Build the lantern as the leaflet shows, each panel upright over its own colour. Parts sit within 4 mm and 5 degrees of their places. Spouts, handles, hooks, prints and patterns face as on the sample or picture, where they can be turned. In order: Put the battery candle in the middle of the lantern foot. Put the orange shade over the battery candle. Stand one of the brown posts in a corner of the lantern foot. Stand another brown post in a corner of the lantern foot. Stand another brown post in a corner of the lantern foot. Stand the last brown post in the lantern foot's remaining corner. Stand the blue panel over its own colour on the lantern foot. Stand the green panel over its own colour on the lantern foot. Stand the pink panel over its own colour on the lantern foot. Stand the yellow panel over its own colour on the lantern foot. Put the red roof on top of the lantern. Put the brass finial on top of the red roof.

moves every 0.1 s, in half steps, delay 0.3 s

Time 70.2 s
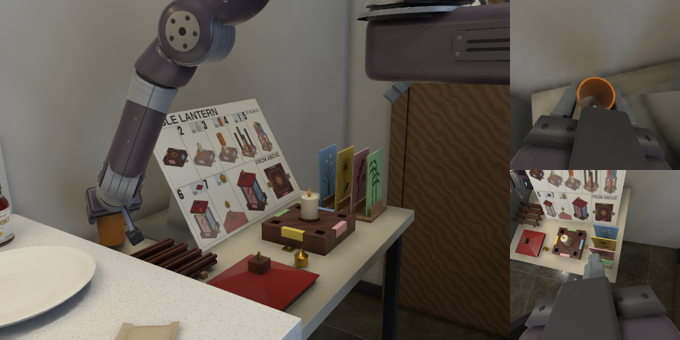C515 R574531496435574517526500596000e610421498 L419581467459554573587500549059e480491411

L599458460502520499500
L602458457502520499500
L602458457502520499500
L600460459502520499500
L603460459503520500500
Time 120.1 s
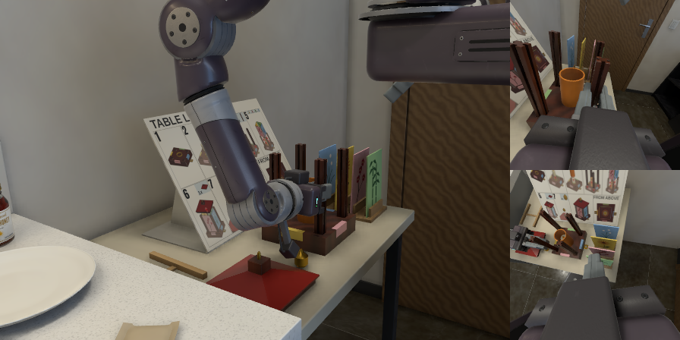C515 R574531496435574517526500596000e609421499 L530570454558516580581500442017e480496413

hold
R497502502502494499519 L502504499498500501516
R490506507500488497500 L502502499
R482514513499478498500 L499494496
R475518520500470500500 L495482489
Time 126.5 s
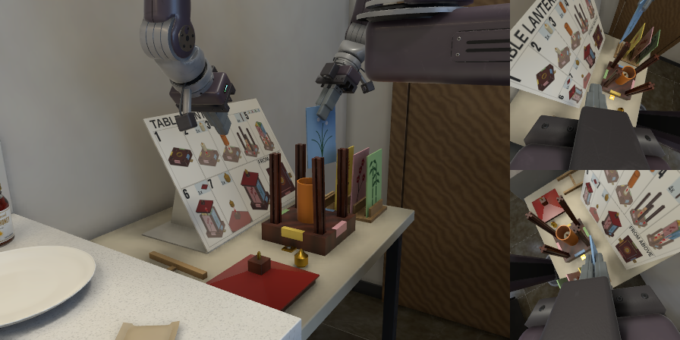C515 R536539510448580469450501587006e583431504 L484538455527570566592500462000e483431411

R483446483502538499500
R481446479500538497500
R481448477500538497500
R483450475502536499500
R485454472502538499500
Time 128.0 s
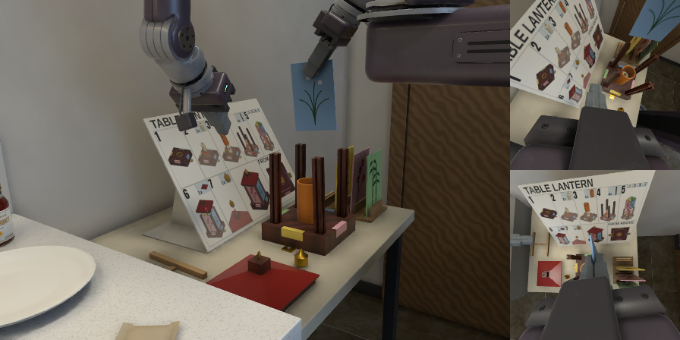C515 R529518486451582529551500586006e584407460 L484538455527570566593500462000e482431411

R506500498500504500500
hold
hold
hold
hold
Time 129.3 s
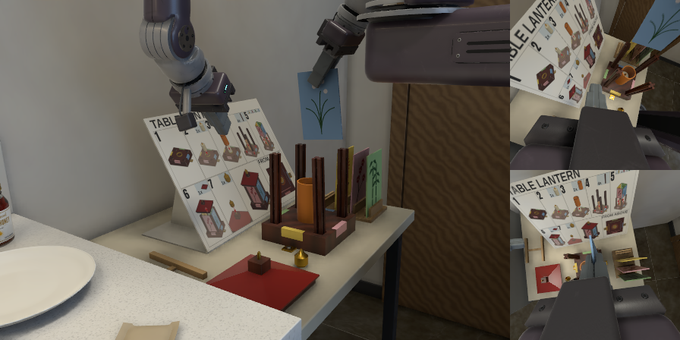C515 R530520485455583533559500581006e581408458 L484538455527570566593500462000e482431411

hold
hold
hold
R504500499
R504502499
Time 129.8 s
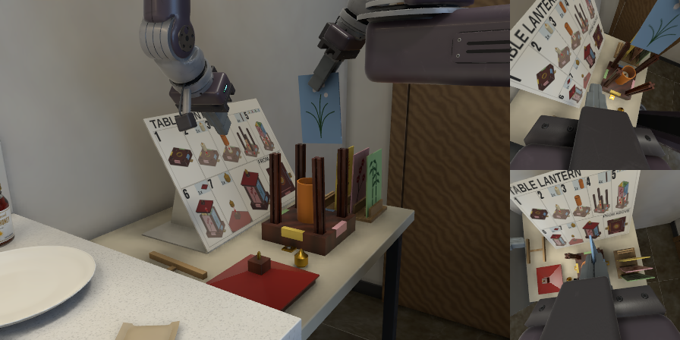C515 R531522483453582533559501581006e580410457 L484538455527570566593500462000e482431411

R503506500
R503506500
R501506502
R500504503
R501506502
R503510498501500502500
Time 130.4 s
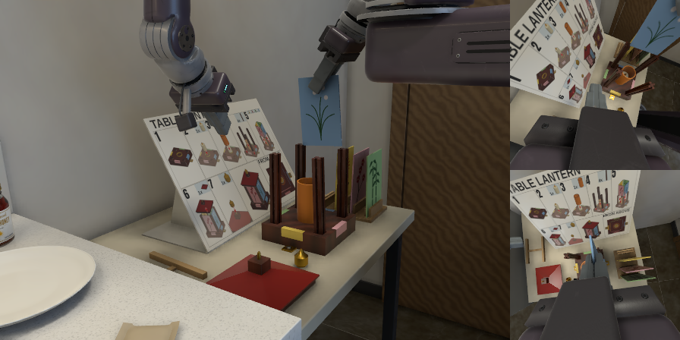C515 R530524483453582534559501581006e579411458 L484538455527570566593500462000e482431411

R510520493506500508500
R517528490511500512500
R516536491507500510500
R509544496
R503564500
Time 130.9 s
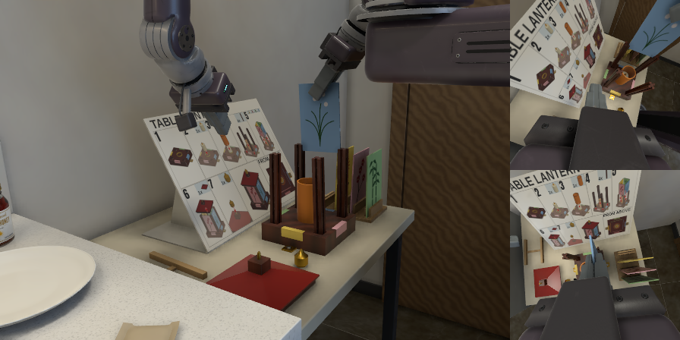C515 R531529483449578537559501581006e576416457 L484538455527570566593500462000e482431411

R503584500500498500500
R504592499
R504590499
R506574498
R507556500
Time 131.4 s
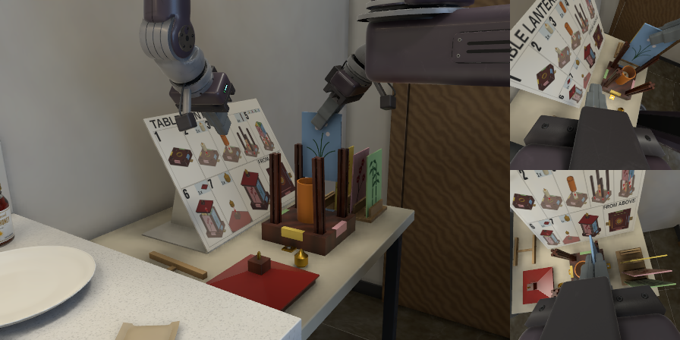C515 R532548482448577537559501581006e565435460 L484538455527570566593500462000e482431411

R504534499
R504518499
hold
hold
hold
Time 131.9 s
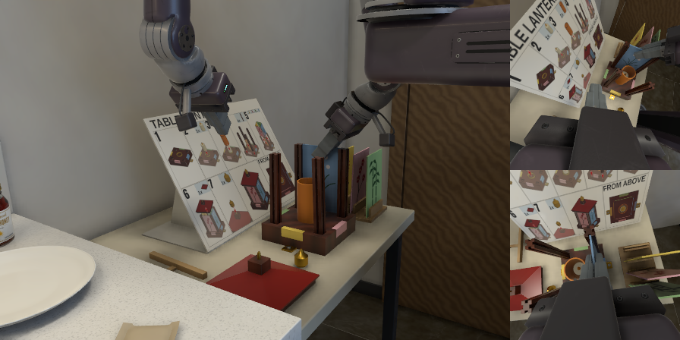C515 R532561482448577537558501581006e560448461 L484538455527570566593500462000e482431411

R503498500500498500522 L508498494500494500500
L514496485500488500500
R504490499 L523494474500478500500
R505478497 L532494465500470500500
R508460494 L538496456498464501500
R509446496 L538496453498462501500
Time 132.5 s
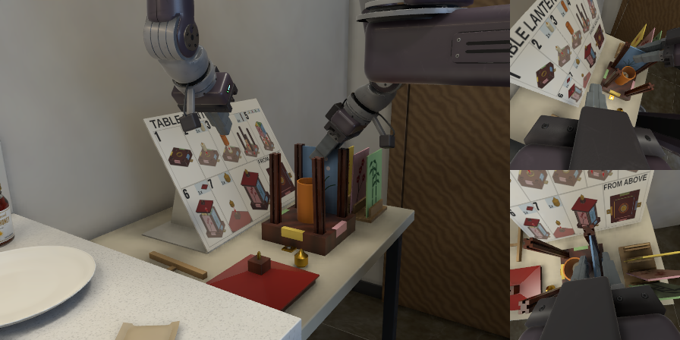C515 R532561482447577536558501582028e560448461 L485538453523570568595500468000e483430409

R510442498500498500500 L540494452498460501500
R512448499499494498491 L539494455500462500500
R516464506500486500500 L538496456500464500500
R521482509500476500500 L533496460500466500500
R526494513500468500500 L525496470498474501500
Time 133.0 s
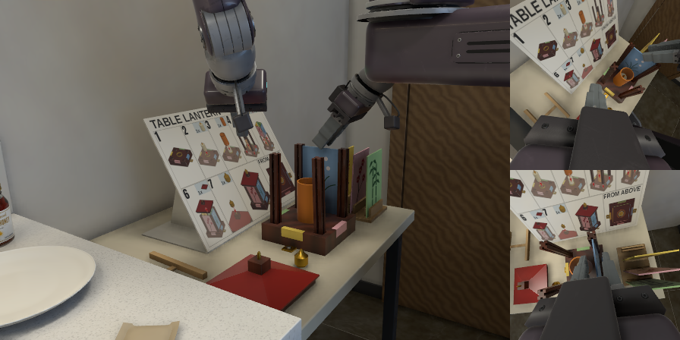C515 R534549481447577535557501582028e566435461 L495537441499570571600500502000e484430401

R529502516499464498500 L518498480498484501500
R532506517497464500500 L511498492500492500500
R532506517498462501500 Le513500494
R530506515500462500500
R530506515500462500500
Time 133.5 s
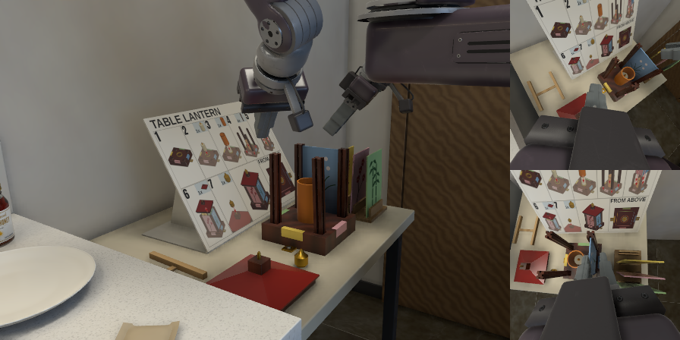C515 R540546485441578521534500594019e574433475 L501537433482570569597500525000e483434396

R530504515500462500500
R532504514498462501500
R532504514498462501500
R533506516500462500500
R532506517500462500500
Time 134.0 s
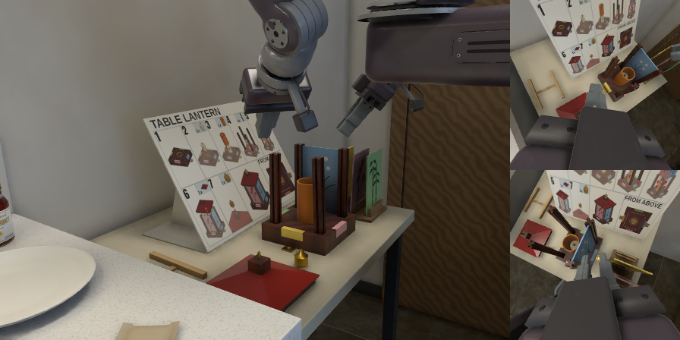C515 R548548490437578500499500600019e585435492 L501536433482570569597500526000e484434396

R533504516500462500500
R533504516500462500500
R534506513499462498500
R535506515499462498500
R536506516500462500500
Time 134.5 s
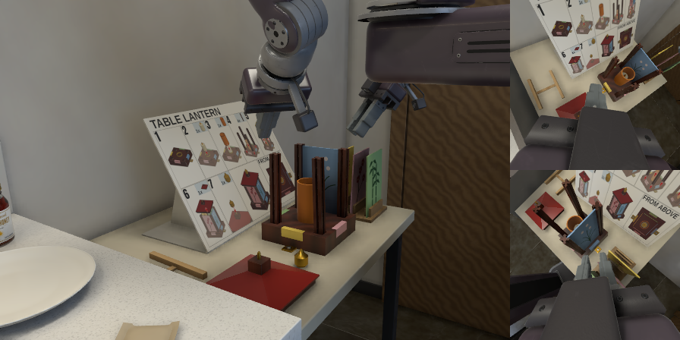C515 R557550495441578478465500594019e594437504 L501536433482570569597500526000e484434396

R536506516500462500500
R536504516500462500500
R533504516500462500500
R532504514503466500500
R525504512502474499500
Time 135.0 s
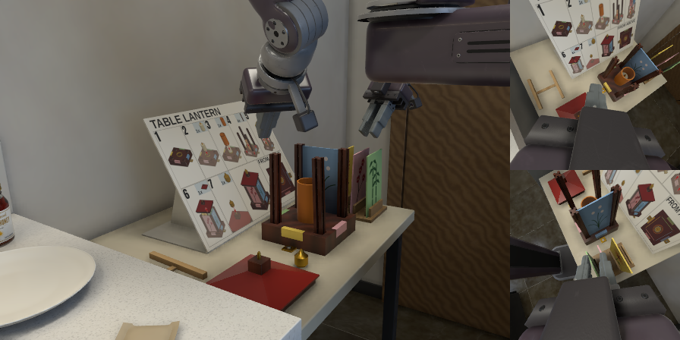C515 R566552500453578460435500576019e598439512 L502536433482570569597500526000e484434396

R516502506500484500500
R508500501500492500500
hold
hold
hold
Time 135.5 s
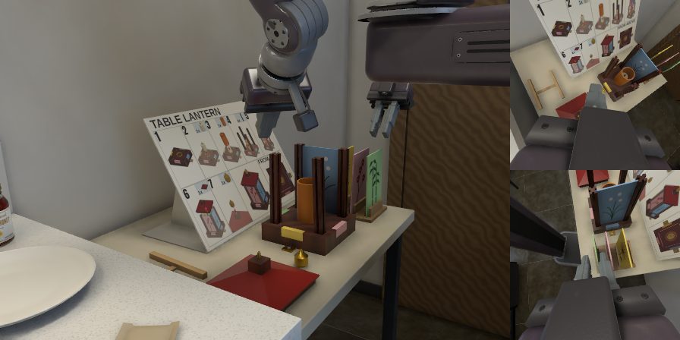C515 R573553503464579450419500559019e599441514 L502536433482570569597500526000e484434396

R502500499
hold
R499508496
R496518491
R491536487499502498500
R486546483498502497500
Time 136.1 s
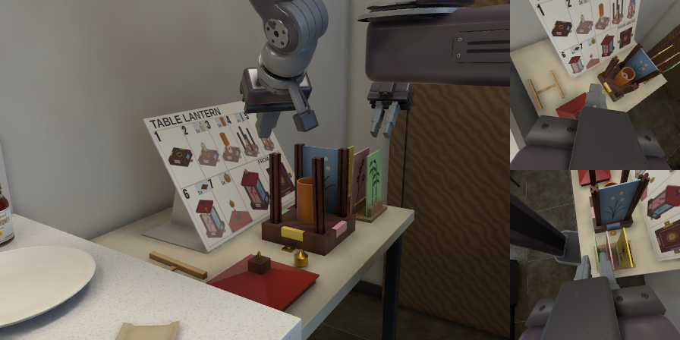C515 R573554503464579450419500558019e599442514 L502536433482570569597500526000e484434396

R486548480
R490542483
R492532486
R495522489
R496514491500500500500
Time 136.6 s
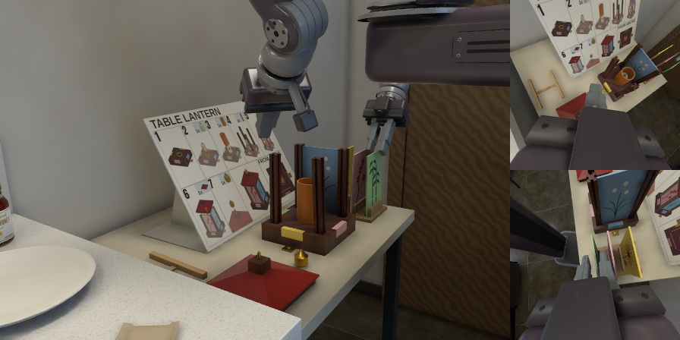C515 R569565499465579449419502559019e595453516 L501536433482570569597500526000e484434396

R498508494
R500504497
hold
hold
R502498499500500500481
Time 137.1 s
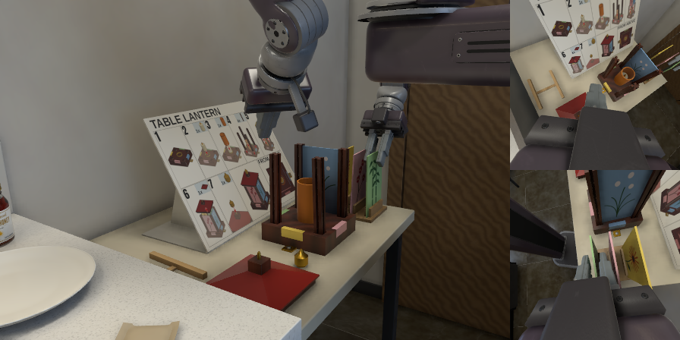C515 R568569497465579449419502559019e593456515 L501536433482570569597500526000e484434396

hold
hold
hold
R500494497
R500484497
R502468499
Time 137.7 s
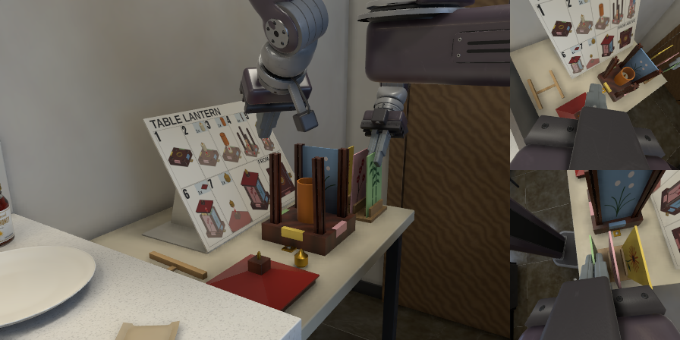C515 R568569497465579449419502559006e593456515 L502536433482570569597500526000e484434396

R502450499
R499434491
R496424481500500500500
R494414467
R491406455500498500500
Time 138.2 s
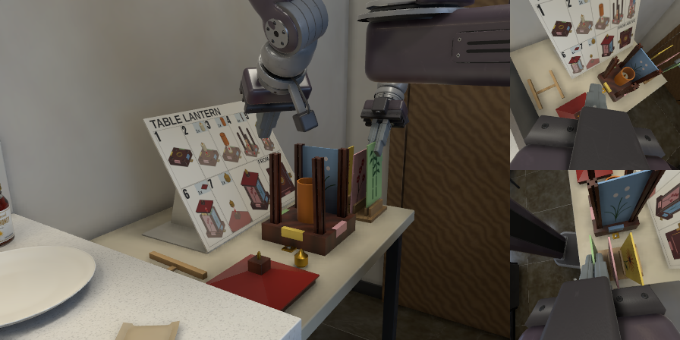C515 R568560497465579450419502559006e593447513 L502536433482570569597500526000e484434396

R489404446502498499500
R488404445
R484406445500500500500
R479412449500498500500
R461430459500498500500
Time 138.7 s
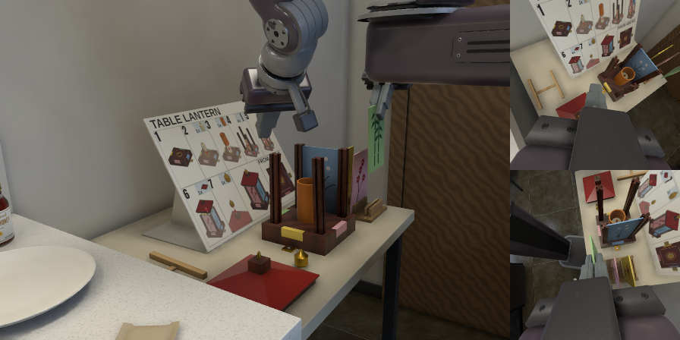C515 R565535486466581452419501559006e593422499 L501536433482570569597500526000e484434396

R436456472500498500500
R414478482501500502500
R398492491503500500500
R391498494
R391500494501500502500
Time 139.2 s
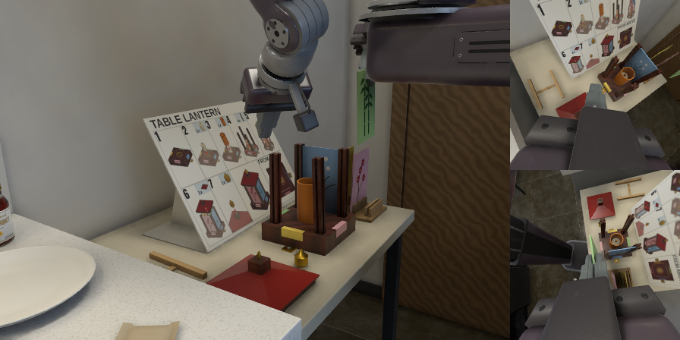C515 R551520476467581453419501558006e588410483 L502536433482570569597500526000e484434396

R392500493503500500500
R398500494 L503498498
R413500495
R440500498502502503500
R467498499
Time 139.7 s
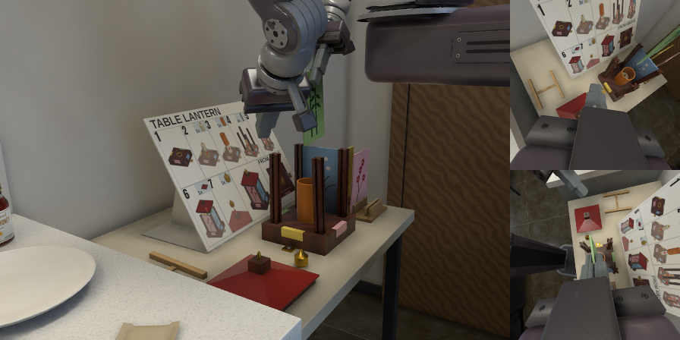C515 R522520474468583454418501558006e573416479 L501536433482570569597500526000e484434396

R488498501501500502500
R500498500
hold
hold
R505504504
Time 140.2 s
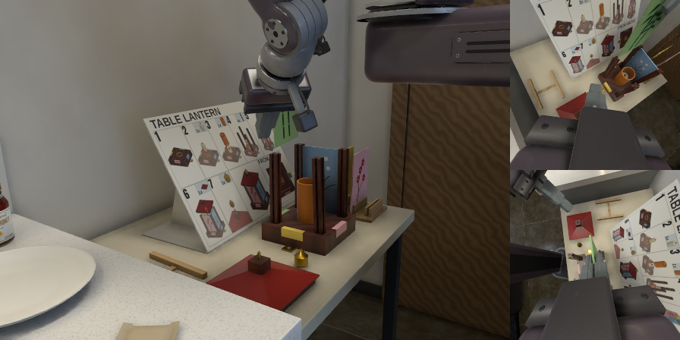C515 R513520474467583455419499558006e569419478 L501536433482570569597500526000e484434396

R506508508
R507510510
R507508507501500502500
R505504504
hold
hold
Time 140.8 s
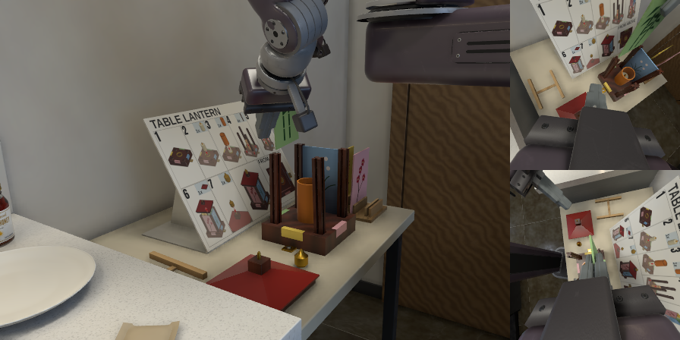C515 R513522475467583455419499558006e569420479 L501536433482570569597500526000e484434396

R504500499
R504502502
R504504502
R503506500
R503506498
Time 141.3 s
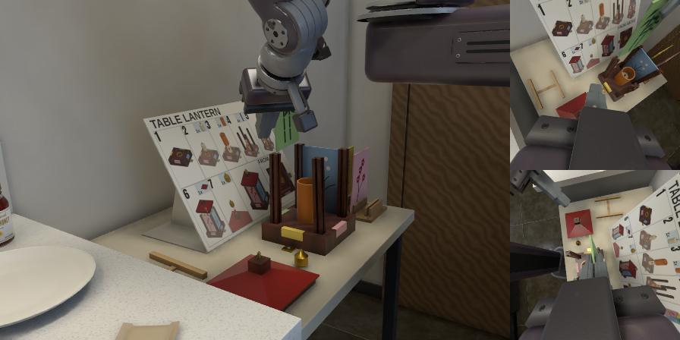C515 R514523476467583455419498558006e569420479 L501536433482570569597500526000e484434396

R502504496
R502506496
R503512498498500501500
R507520507492498506500
R510528515487498509500
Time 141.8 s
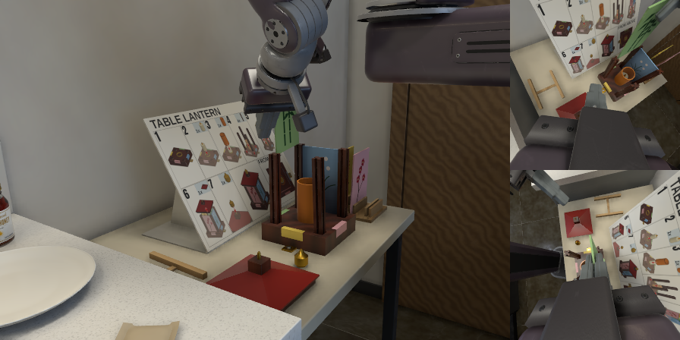C515 R514525476467583456419498558006e568422480 L501536433482570569597500526000e484434396

R509536513
R506546505
R503564500500502500500
R503582498
R502592499
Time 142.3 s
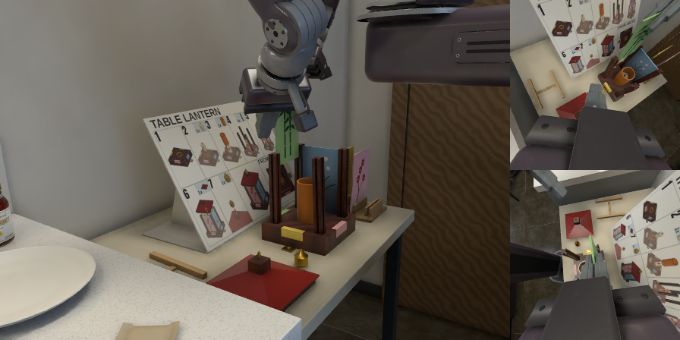C515 R515534478464579450418499557006e566430486 L501536433482570569597500526000e484434396

R503590500501504502500
R504576502
R506556501
R504534499
R502516499
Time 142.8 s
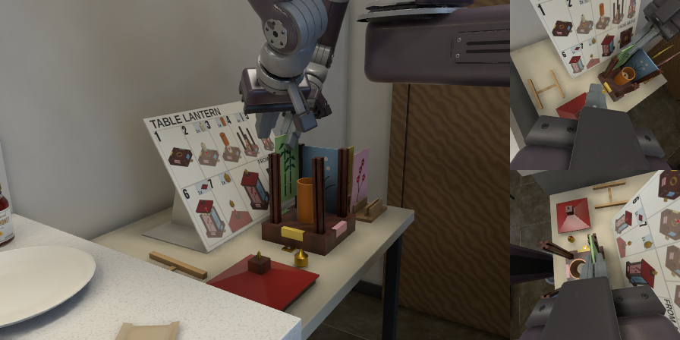C515 R514556478463578450419499558006e560449490 L501536433482570569597500526000e484434396

hold
R503500500
hold
hold
R503500500502500499522 L499498508500506500500
R503498500 L495498518500512500500
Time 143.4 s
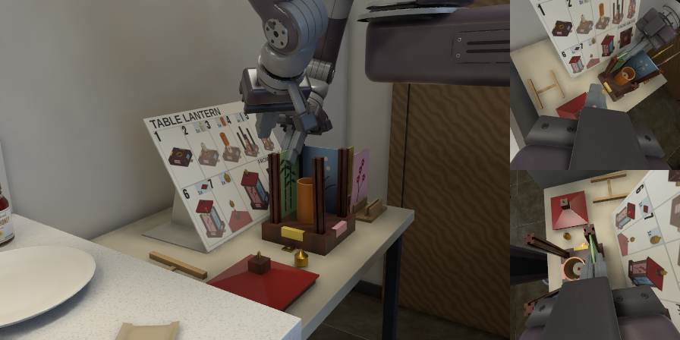C515 R515561478463578450419499558006e560454490 L501536433482570569597500526000e484434396

R503490500500500500500 L490500531501522502500
R504478502 L485500545501530502500
R505460504 L481498550500536500500
R509446506 L480498551500538500500
R514440510 L480498551500540500500
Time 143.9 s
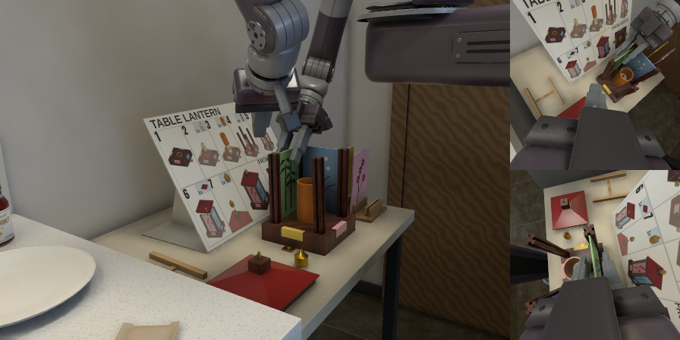C515 R515560478463579450419499559028e560452490 L499537439492569572599500511000e485431402

R523446515499500498491 L481498553502540499500
R542466529 L480498551502538499500
R562488539 L480498551501538502500
R579504550 L481498550501538502500
R588512555 L481498550502538499500
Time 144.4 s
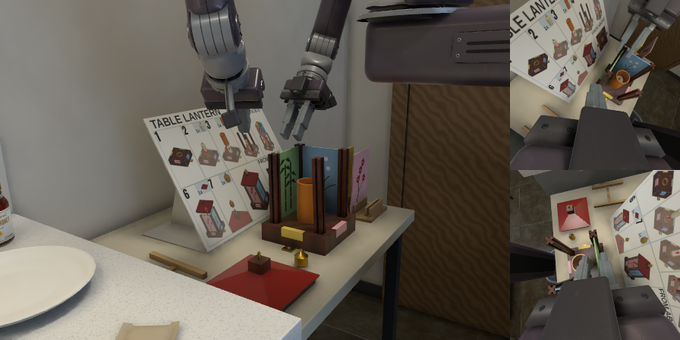C515 R520547482463579451419499559019e565440492 L492537453519569569597500475000e486428411

R594516556 L481498550502538499500
R592516555 L480498548503538500500
R592516555 L479498547503536500500
R592516558 L481498543500534500500
R589516557 L486500532500526500500
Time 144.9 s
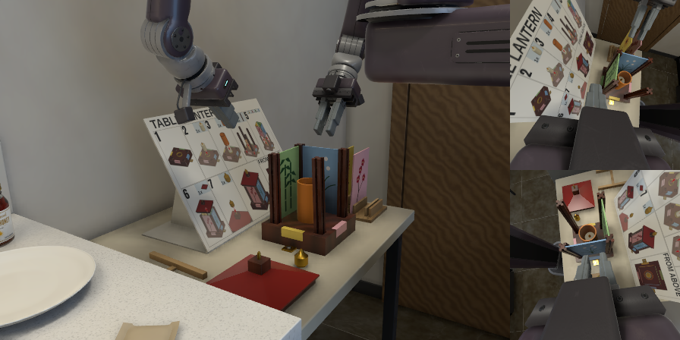C515 R542550497463579450419499559019e579441504 L486537467542569559582500442000e485433420

R582516550 L491500519501516502500
R561512535 L497498507501508502500
R539506521
R519502509
R507500503
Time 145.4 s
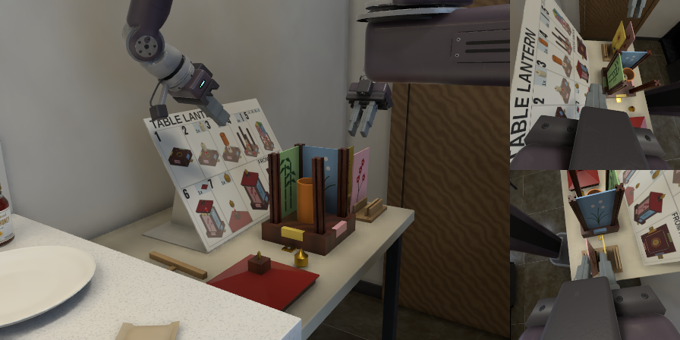C515 R564554511464579450419500559019e594445515 L482537475553570549568500426000e484440426

hold
hold
L502498499
hold
R500498497
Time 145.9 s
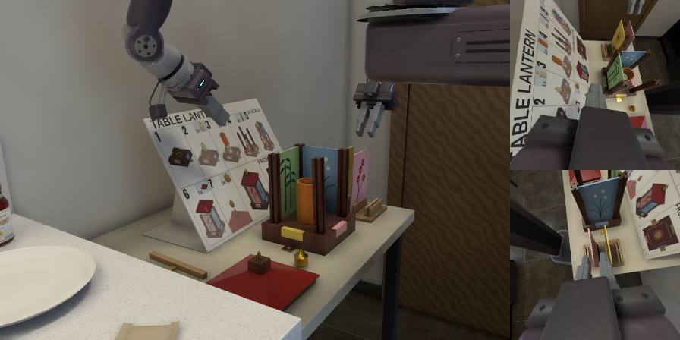C515 R566554512464579450419500559019e596445516 L482537475553569549568500426000e484440426

hold
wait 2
R499506488
R498514480501500502500
R492528471502500503500
R487542465503500505500
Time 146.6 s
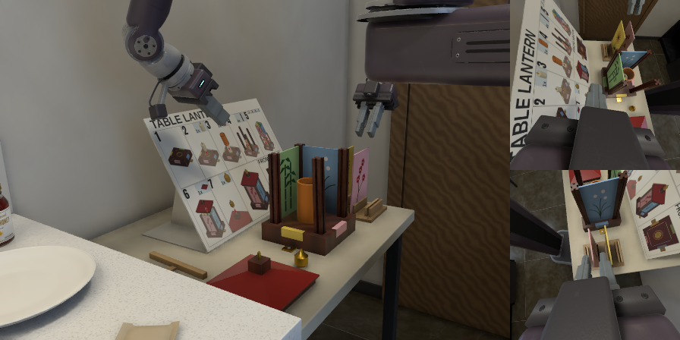C515 R566555511464579450419500559019e596445515 L482537475553570549568500427000e484440426

R485544469
R488542476
R491532484
R494524487
R496516491
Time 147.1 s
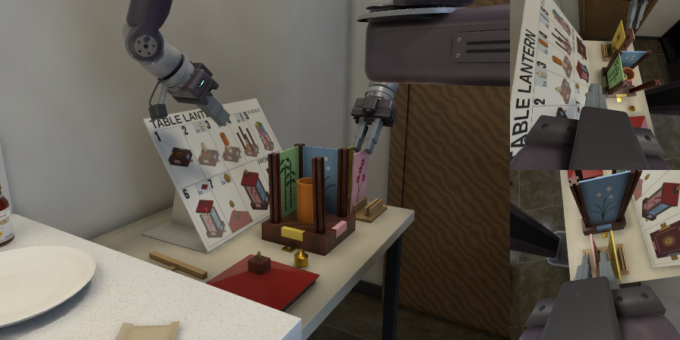C515 R562565504462579451419497558019e592453515 L482537475553570549568500427000e484440426

R497510492
R499504496
hold
hold
R502498499500500500481
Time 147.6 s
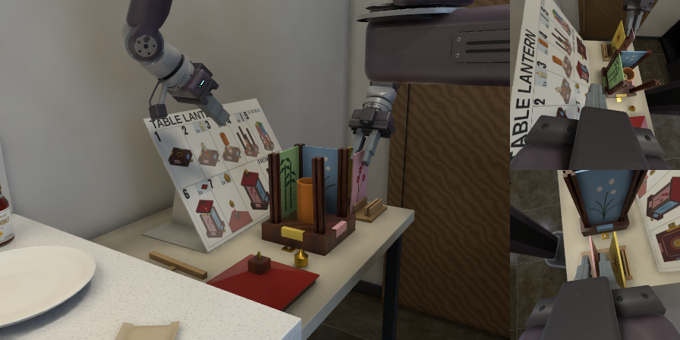C515 R561570502462579451419497558019e590457515 L482537475553569549568500427000e484440426

hold
hold
hold
R502494499
R502486499
R502470499
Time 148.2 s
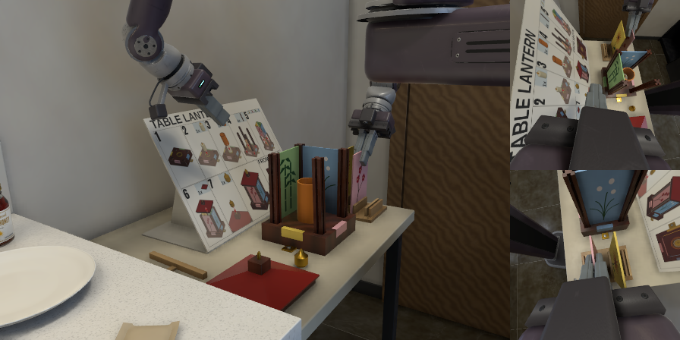C515 R561570502462579451419497558006e590457515 L482537475553569549568500427000e484440426

R502454499
R499438496
R495426489500500500500
R489416481500500497500
R483410473
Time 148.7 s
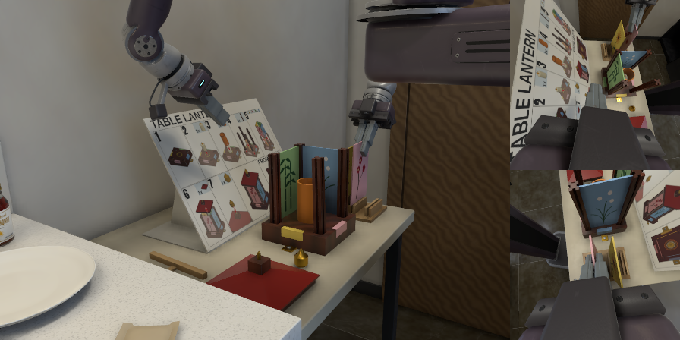C515 R561560502462579452419497559006e590448513 L482537475553569549568500427000e484440426

R480404468500500497500
R480400465
R479404463499500498500
R477410460499500496500
R471428452499502496500
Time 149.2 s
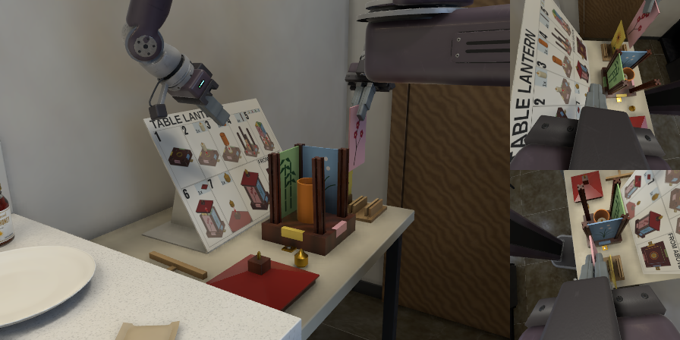C515 R556536495464581454420498559006e590425501 L482537475553569549568500426000e484440426

R462452439500502497500
R453474426500500497500
R447490418500500497500
R446498416500502497500
R448500416500502497500
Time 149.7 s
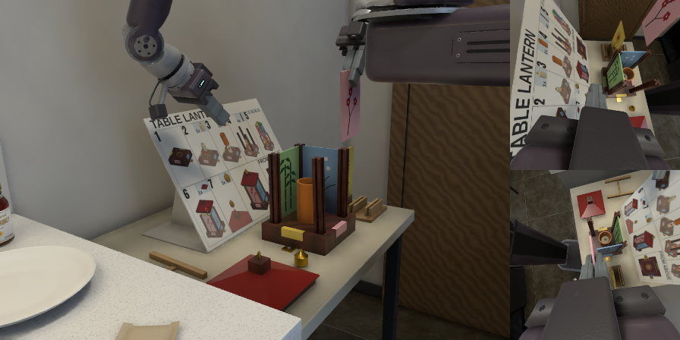C515 R546520481466583455420500560006e587411484 L482537475553569549568500426000e484440426

R460500433
R472498454500502500500
R484498474
R496498491500500500500
hold
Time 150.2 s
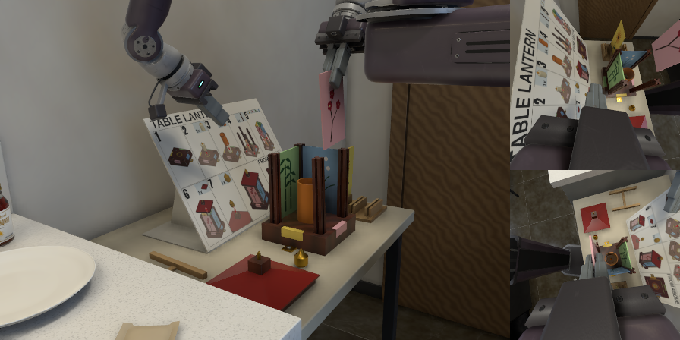C515 R534520462467584456421501562006e579410472 L482537474553569549568500427000e484440426

hold
hold
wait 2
R504500499
hold
hold
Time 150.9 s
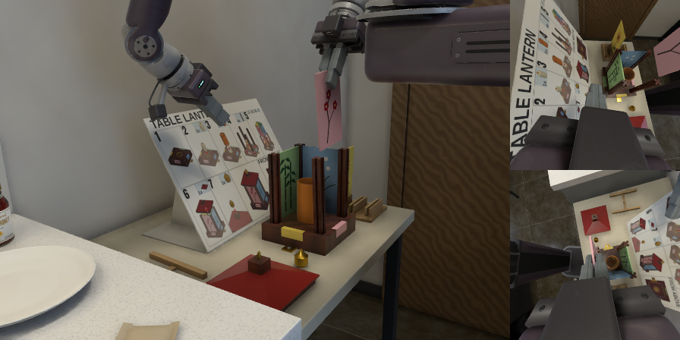C515 R533520461467584456421501562006e578410471 L482537475553569549568500427000e484440426

hold
R503502498
R505508497
R505510497500502503500
R503508498
R503504498
hold
